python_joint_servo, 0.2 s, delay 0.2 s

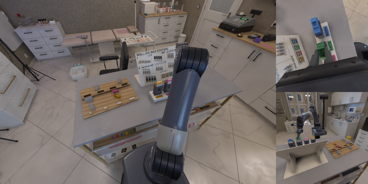R joints 35 46 55 -18 67 60, 524 -402 1072, 1 -34 -94, -100 -1 0, 21. Torso joints 551. Base. Head -18 48. Camera 16 127 1575, 64 -21 -74, -32 -95 0
arm.servo_j([0.614, 0.807, 0.967, -0.306, 1.172, 1.045])
arm.gripper.move(0.021)
torso.move(0.551)
base.move(0.000, 0.000, 0.000)
head.move(-0.322, 0.831)

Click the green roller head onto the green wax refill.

arm.servo_j([0.613, 0.816, 0.983, -0.309, 1.147, 1.053])
arm.gripper.move(0.000)
